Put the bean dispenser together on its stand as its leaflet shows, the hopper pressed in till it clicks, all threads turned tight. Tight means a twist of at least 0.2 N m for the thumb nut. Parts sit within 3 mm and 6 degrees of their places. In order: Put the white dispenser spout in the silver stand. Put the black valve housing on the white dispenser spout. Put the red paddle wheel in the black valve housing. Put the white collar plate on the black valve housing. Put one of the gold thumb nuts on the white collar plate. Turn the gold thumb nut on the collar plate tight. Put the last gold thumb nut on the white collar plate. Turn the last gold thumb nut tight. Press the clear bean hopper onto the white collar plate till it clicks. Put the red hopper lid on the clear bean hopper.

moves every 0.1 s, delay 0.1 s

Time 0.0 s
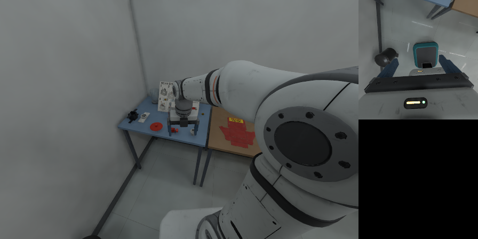C540 R499607349500600500600500502110e526518266

hold
B501500502
B503500507
B506500516
B509500528
R499500500 B513501539
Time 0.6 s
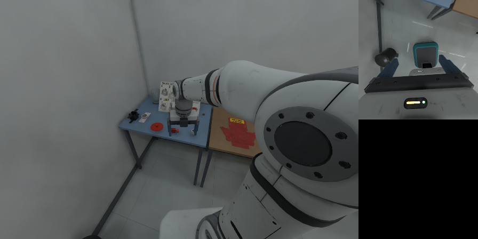C540 R499607349500600500600500502110e526518265

B517501549
B519501558
B522502567
B524503576
R499500500 B528504585
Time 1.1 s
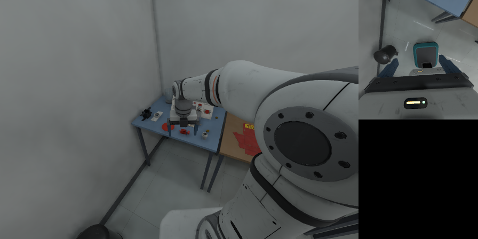C539 R499607349500600500600500502110e527519265

B529504592
R500500499 B532505599
B534507603
B535507606
B533505609
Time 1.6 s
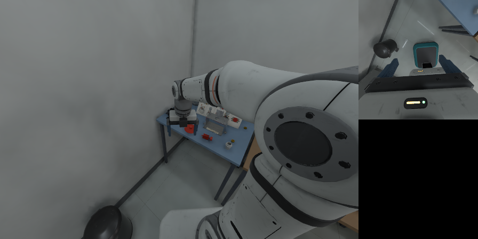C540 R499607349501600499600499502110e528518263

B537511604
B538512598
B534506590
B536509590
B536514583
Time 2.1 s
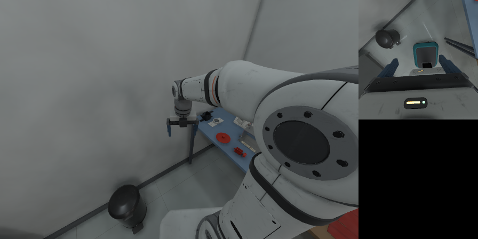C539 R498606349500600500600500502110e525519266

B532509581
B531510578
B533515569
B530512569
B527511568
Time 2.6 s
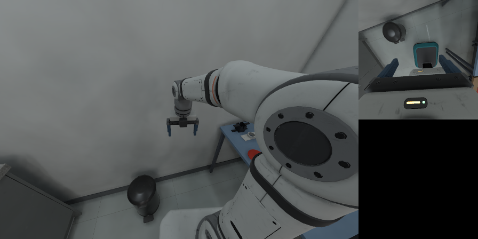C540 R500608348501600499600499502110e529518263

B526515562
B522516560
B518514556
R505496495 B519518545
B516519537
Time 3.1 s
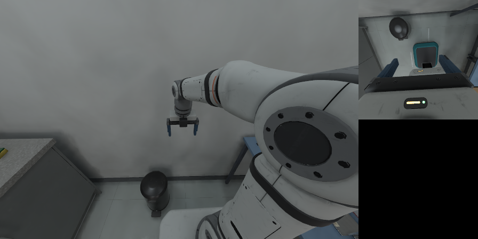C539 R498606349500600500600500502110e526519266

B511517530
B509519520
B506520512
R499501502 B503520507
hold
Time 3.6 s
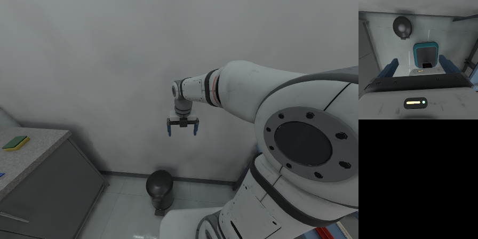C540 R499607349501600499600499502110e527518265

hold
hold
hold
hold
hold
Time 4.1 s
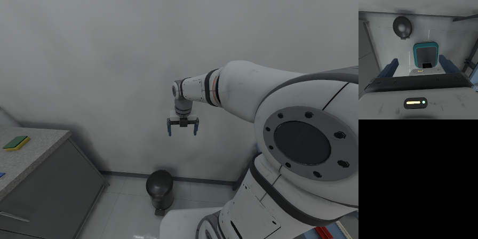C540 R499607349500600500600500502110e526518266

hold
B500500500
B501500497
B504500491
B507500482
B508500470
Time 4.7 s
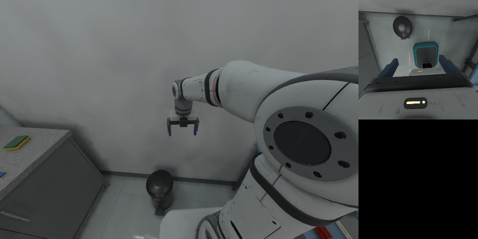C539 R499607349500600500600500502110e526518266

R501500500 B509500459
B511499449
B513499440
B514499432
B515498423
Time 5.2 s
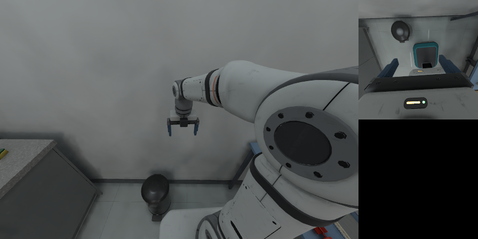C540 R499607349500600500600500502110e526519266

R501500500 B517497414
B519496405
B519497398
B520495393
B523493390
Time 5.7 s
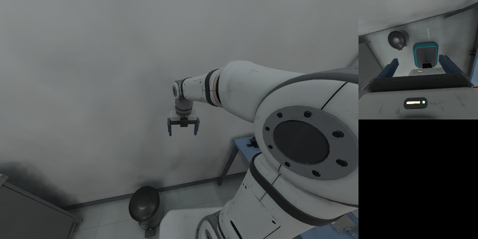C540 R500607349500600500600500502110e526518266

B523494385
R500500500500501500500 B522495383
B524491386
B525489390
B521493393
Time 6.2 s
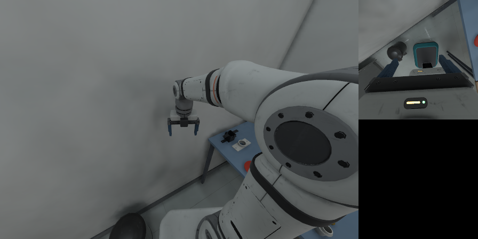C539 R500607349501600500600499501110e527518267

B526487401
B528484410
B524490417
B525487418
R501500501 B525482425
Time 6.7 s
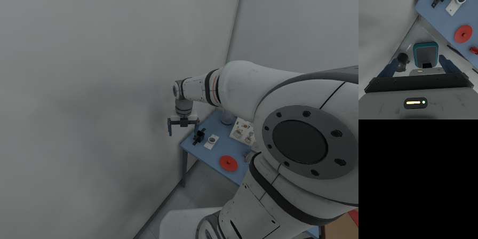C539 R500607349500600500600500502110e527518267

B522485419
B522484418
B523479428
B519482427
B517482428
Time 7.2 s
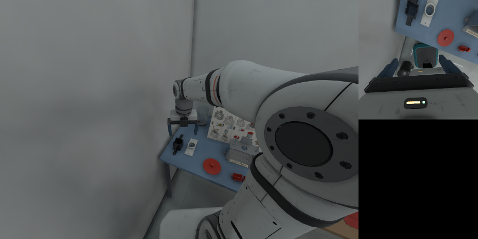C540 R499607349500600499600500501110e525519265

B519477442
B515477444
R498500499500499500500 B512478446
B512475454
B510474459
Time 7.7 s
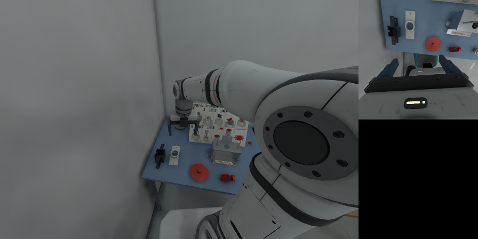C539 R500607349500600500600500502110e528518267

B506475464
R497499496 B505473473
B503472481
B500472485
R498499498 B499472488
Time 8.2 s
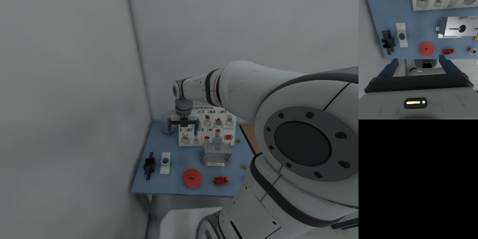C540 R499607349500600499600500502110e526519265

hold
hold
hold
hold
hold
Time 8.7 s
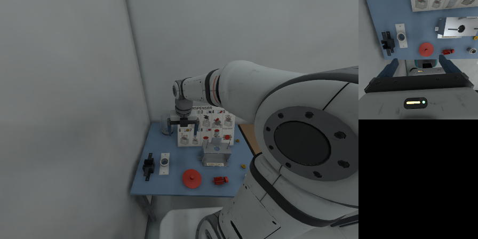C540 R499607349500600500600500502110e527518266

hold
hold
hold
hold
R510501498 B500500500
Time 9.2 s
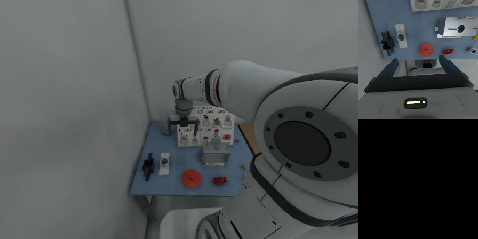C540 R499607349500600500600500502110e526518266

R522503495500500500460
R539512492500500500460
R551522489500500500460
R558530487500501500460
R559533488500501499460
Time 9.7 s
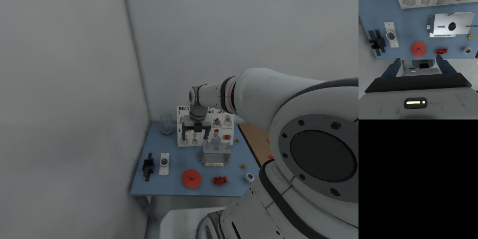C540 R517614345499600499600501502091e528518262

R559534487500500499460
R560535487500500499468
R561535487
R560535487500501499500
R560534486500503498500
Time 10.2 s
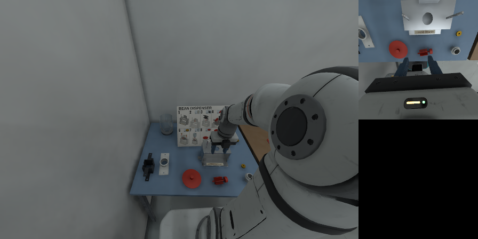C540 R547632337499600499600501501046e529518264

R561534486501504498500
R561533487501503499500
R561533487500502499500
R560533487
R555532488
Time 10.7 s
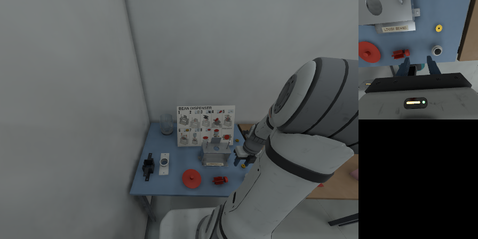C540 R578649329499600500600501496045e540521278

R543527490
R530521493
R517514496
R509510499
R504507500
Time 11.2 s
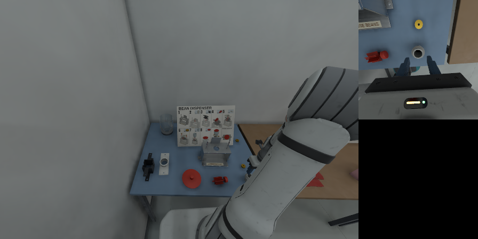C540 R595660325499600500600501496045e555526288

R501504500
R500502500
R500501500
hold
hold
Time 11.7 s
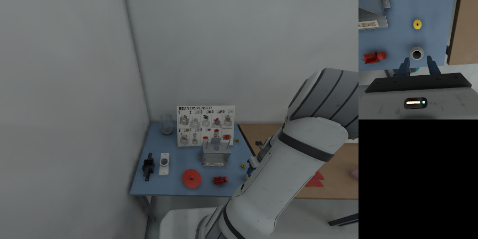C540 R595662325500600500600500496045e557527289

hold
R498511501
R496521502
R497524502
R499520500
R499512499
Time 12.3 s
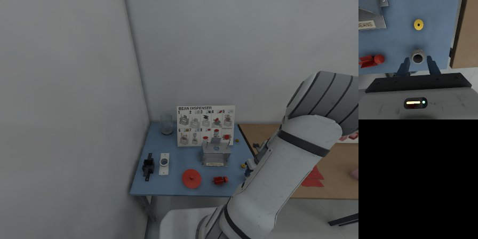C540 R594669326500600500600500496045e561530294

hold
hold
R500500500500500500460
R501500500500500500460
R500500500500500500460
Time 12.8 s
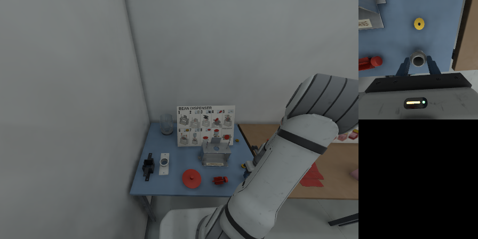C540 R594672326500600500600500496045e563531296

hold
R500500500500500500463
hold
hold
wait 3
R498488501
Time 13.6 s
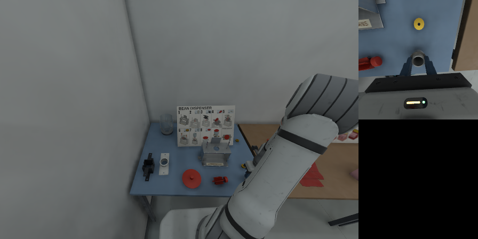C540 R594672326500600500600500496032e563531296

R494474504
R481460511
R468453518
R459452524
R454454528
